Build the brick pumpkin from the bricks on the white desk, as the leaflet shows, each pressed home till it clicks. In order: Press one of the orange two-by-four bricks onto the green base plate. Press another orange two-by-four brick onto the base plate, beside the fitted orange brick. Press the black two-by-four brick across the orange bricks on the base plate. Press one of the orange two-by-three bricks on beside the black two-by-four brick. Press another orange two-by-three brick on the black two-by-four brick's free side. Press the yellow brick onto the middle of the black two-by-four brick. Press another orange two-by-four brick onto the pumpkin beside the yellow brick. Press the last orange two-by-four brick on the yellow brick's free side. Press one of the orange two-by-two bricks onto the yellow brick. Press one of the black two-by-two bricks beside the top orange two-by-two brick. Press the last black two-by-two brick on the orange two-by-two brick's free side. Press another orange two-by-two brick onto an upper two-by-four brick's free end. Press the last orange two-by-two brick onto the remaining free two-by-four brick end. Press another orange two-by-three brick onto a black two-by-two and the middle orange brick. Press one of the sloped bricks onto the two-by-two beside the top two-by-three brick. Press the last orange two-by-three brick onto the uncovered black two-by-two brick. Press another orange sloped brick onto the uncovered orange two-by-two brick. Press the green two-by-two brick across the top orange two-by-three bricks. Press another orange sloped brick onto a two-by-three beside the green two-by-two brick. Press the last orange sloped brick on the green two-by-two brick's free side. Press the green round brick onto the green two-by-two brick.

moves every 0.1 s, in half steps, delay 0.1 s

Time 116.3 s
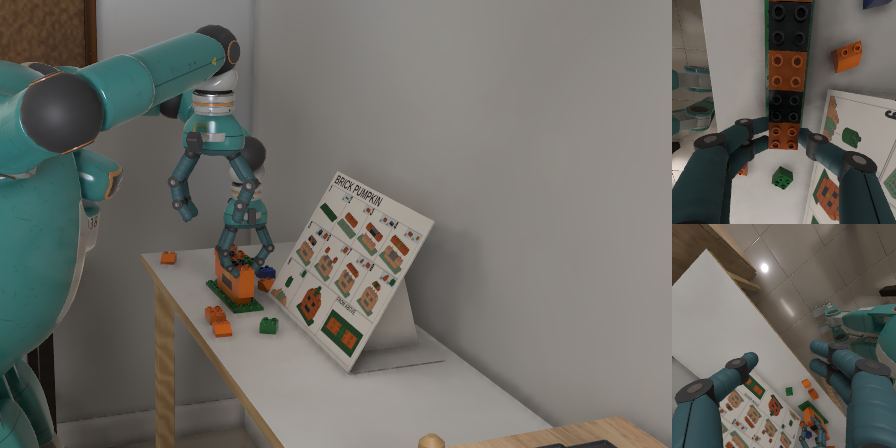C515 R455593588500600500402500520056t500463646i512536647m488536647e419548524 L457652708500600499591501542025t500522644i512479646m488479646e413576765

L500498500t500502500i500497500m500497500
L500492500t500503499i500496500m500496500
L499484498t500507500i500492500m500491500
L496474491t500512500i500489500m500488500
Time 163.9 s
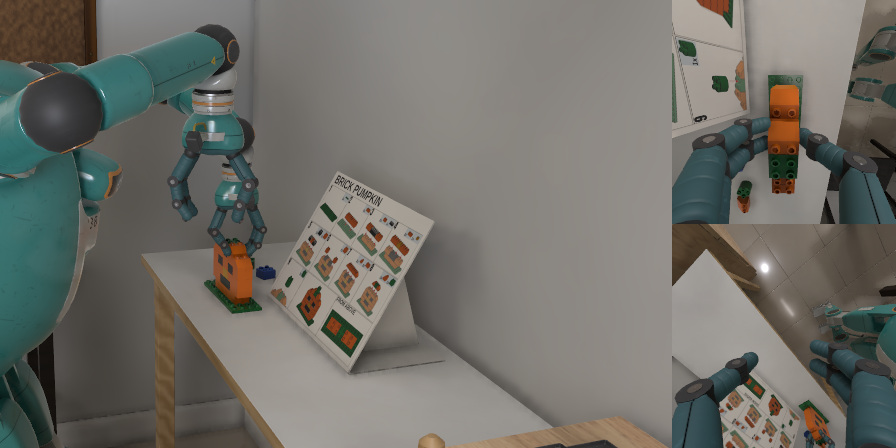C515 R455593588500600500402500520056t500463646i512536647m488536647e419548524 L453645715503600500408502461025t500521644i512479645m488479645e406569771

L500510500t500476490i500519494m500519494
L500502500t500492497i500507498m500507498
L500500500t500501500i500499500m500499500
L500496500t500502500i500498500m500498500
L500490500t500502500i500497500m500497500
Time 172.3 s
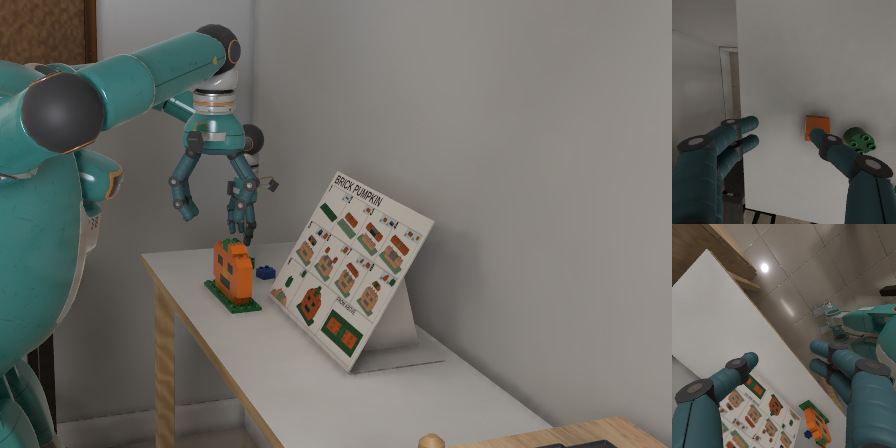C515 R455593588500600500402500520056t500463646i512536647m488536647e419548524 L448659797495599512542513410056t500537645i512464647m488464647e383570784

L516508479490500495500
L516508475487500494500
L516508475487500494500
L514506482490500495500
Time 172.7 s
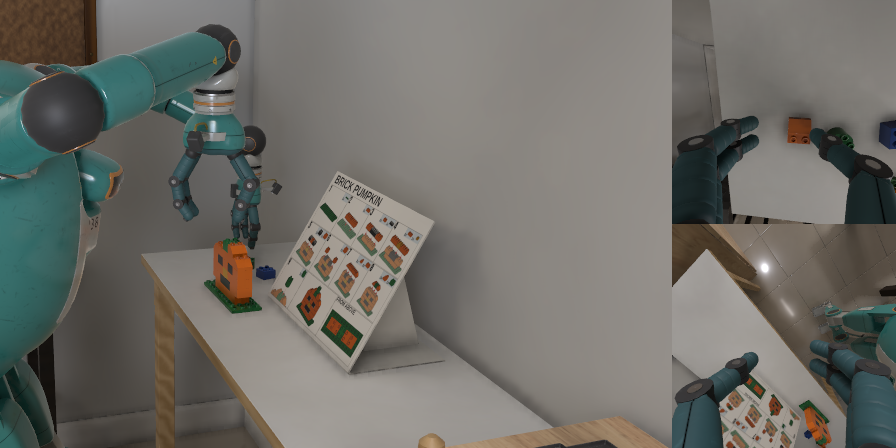C515 R455593588500600500402500520056t500463646i512536647m488536647e419548524 L451661792498600504542504410056t500537645i512464647m488464647e384571784

L509504490
hold
hold
hold
L497500499499500503500
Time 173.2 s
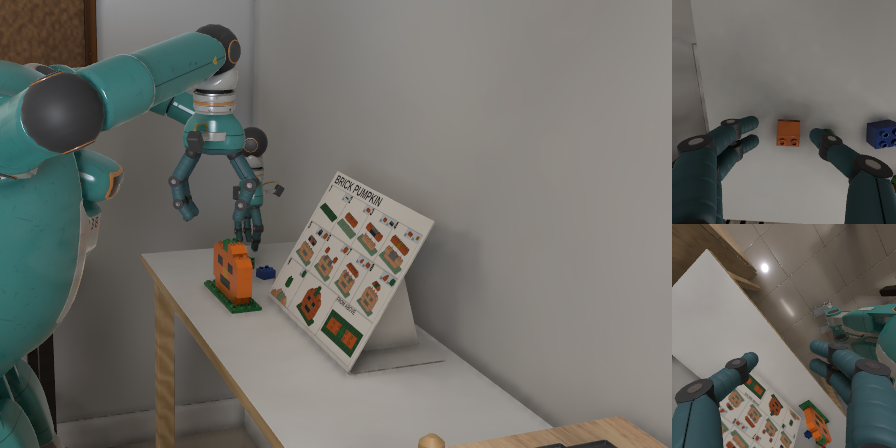C515 R455593588500600500402500520056t500463646i512536647m488536647e419548524 L453661790500600500543500409056t500537645i512464647m488464647e385572783

L498500494496500506500
L497498493494500511500
L495498491493500515500
L496498489492500518500
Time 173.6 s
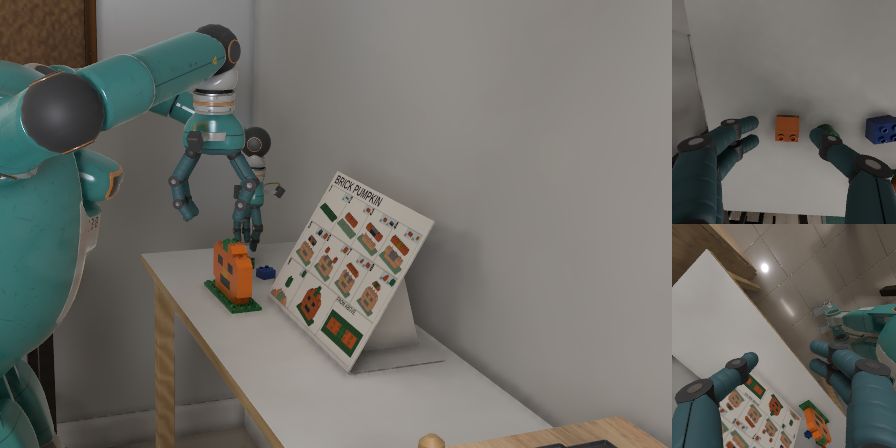C515 R455593588500600500402500520056t500463646i512536647m488536647e419548524 L452661789494600497543500410056t500537645i512464647m488464647e386573783

L494498490492500518500
L496498491494500513500
L499500496497500508500
L499500498498500505500
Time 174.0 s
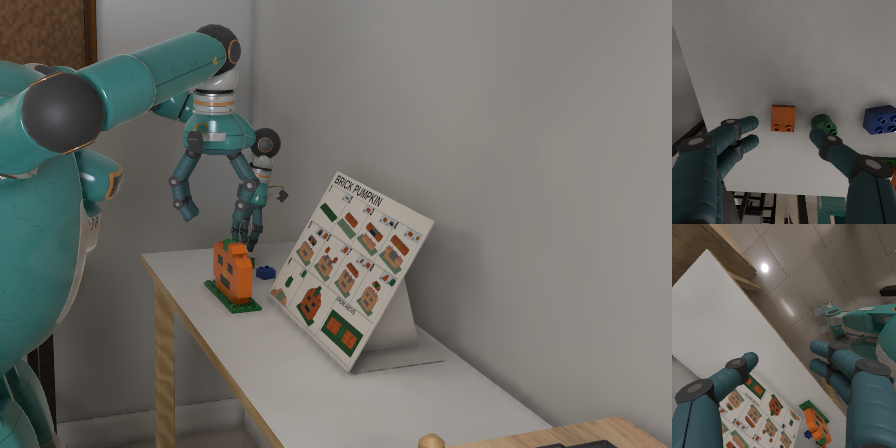C515 R455593588500600500402500520056t500463646i512536647m488536647e419548524 L451661787483598492543500410056t500537645i512464647m488464647e392575780

hold
L500500500
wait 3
L499518503t500492500i500508500m500509500
L500534504t500488500i500512500m500512500
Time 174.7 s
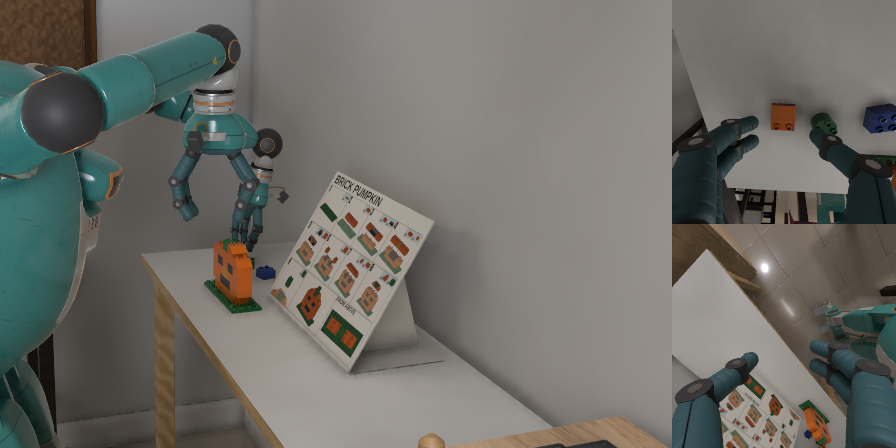C515 R455593588500600500402500520056t500463646i512536647m488536647e419548524 L450661786481598491543500410056t500537645i512464647m488464647e393576780

L499538503t500488500i500512500m500513500
L499528503502500499500t500488500i500512500m500513500
L500516500t500488500i500512500m500512500
L500506500t500497499i500502499m500503499
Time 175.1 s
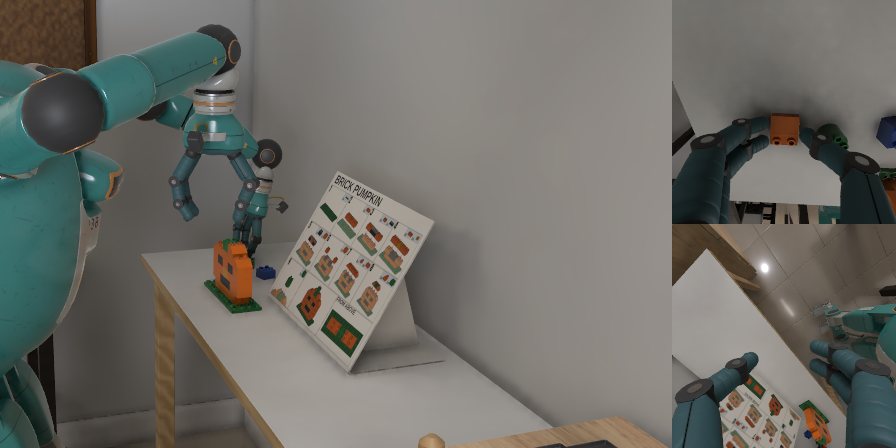C515 R455593588500600500402500520056t500463646i512536647m488536647e419548524 L450668787481598491543500410030t500524646i512477647m488478647e394580778

Lt500495497i500503498m500504497
Lt500492496i500505497m500506496
L499496498m500506498
L499486496500498500500t500491498i500506499m500507499
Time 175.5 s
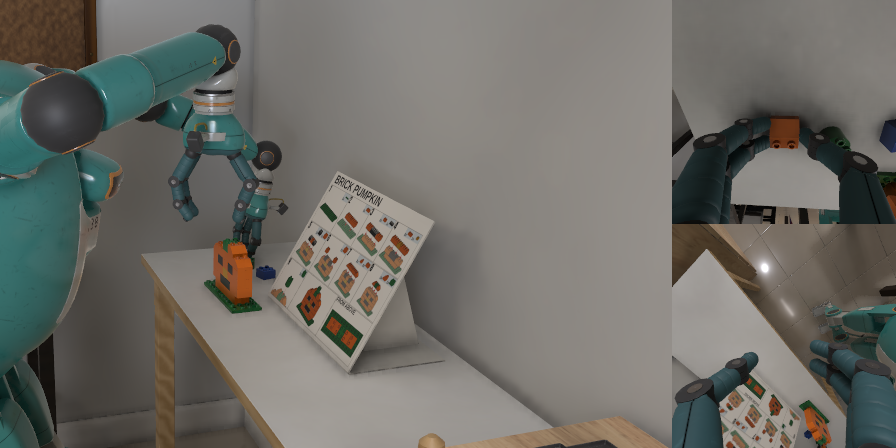C515 R455593588500600500402500520056t500463646i512536647m488536647e419548524 L450668787481598492543500410027t500523645i512478646m488479646e394580778

L499472487500490500500
L497460475500480500500
L496452456500466500500
L494448440500452500500
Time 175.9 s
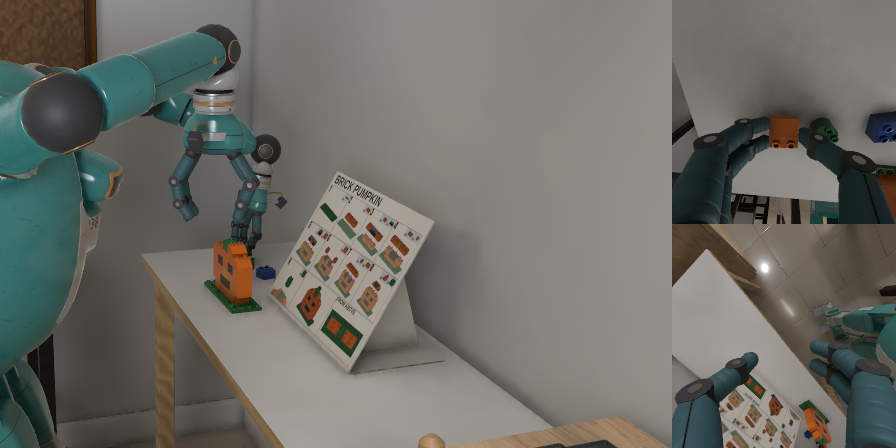C515 R455593588500600500402500520056t500463646i512536647m488536647e419548524 L450663784482598491549501413027t500522645i512478647m488478647e392577780

L493446426500440500500e473456513
L494446417500432500500e472456511
L492448413498430501500e472462511
L492452411498428501500e471464509
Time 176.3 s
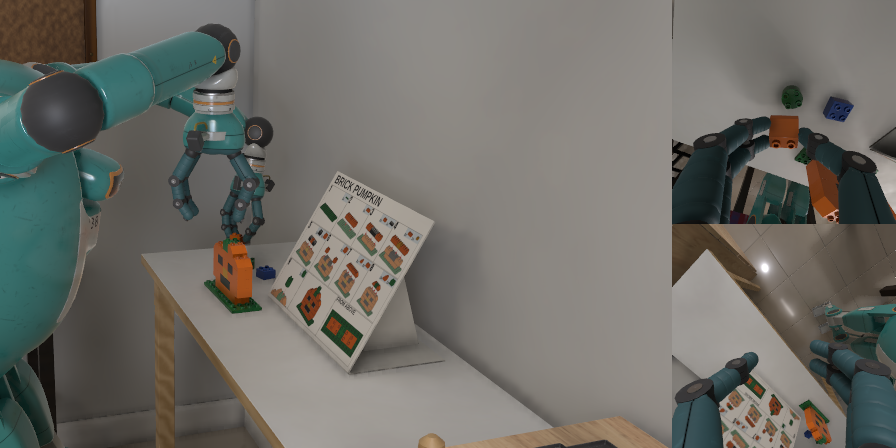C515 R455593588500600500402500520056t500463646i512536647m488536647e419548524 L449651769488598485581500441027t500522645i512478647m488478647e386567783

L492452411500428500500
L492452413500428500500
L490466412498430501500
L492470413498432501500
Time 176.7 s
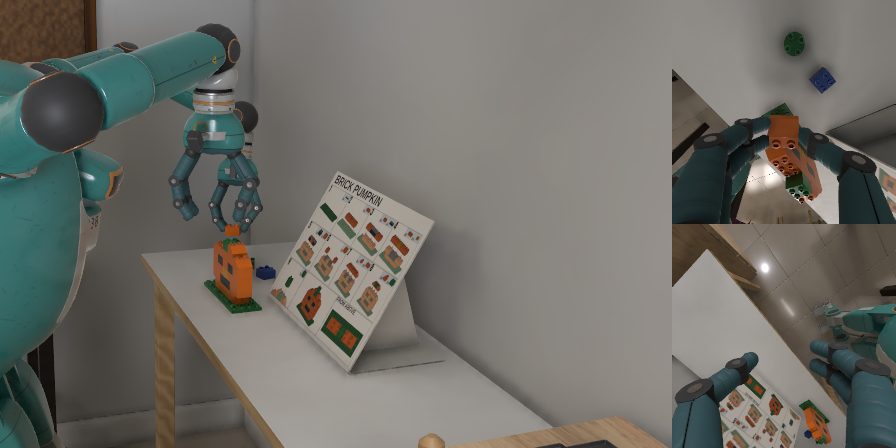C515 R455593588500600500402500520056t500463646i512536647m488536647e419548524 L447641749498598480600500490027t500522645i512478647m488478647e381560784

L493480426498440501500
L494486440500450500500
L496492456500464500500
L498496473498478501500
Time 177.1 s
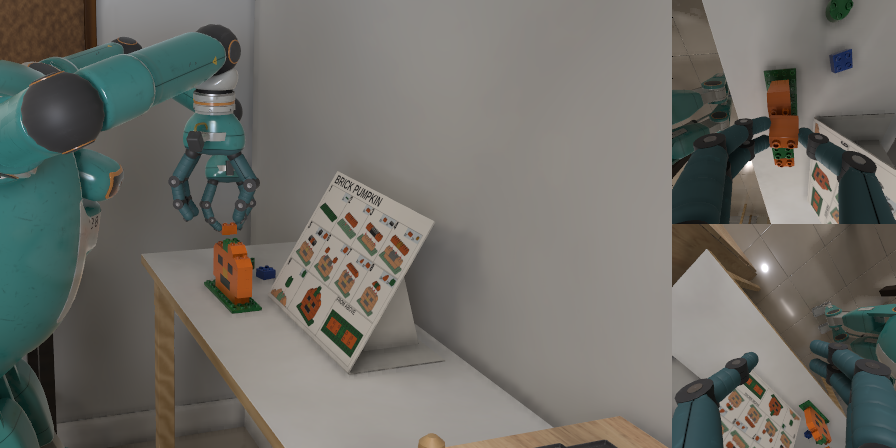C515 R455593588500600500402500520056t500463646i512536647m488536647e419548524 L446636733507598481594500534027t500522645i512478647m488478647e382558784

hold
L499500498
hold
hold
L502508506500504500500t500496499i500504499m500504499
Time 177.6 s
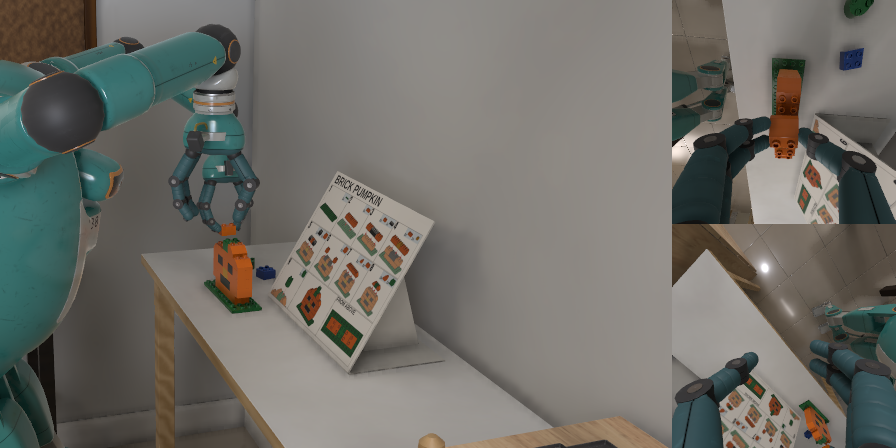C515 R455593588500600500402500520056t500463646i512536647m488536647e419548524 L445635729508598481590500543027t500522645i512478647m488478647e383558783

L505514507498506501500t500501500i500501500m500501500
L504522505i500499500m500499500
L503524501500502500500t500499500
L501520497
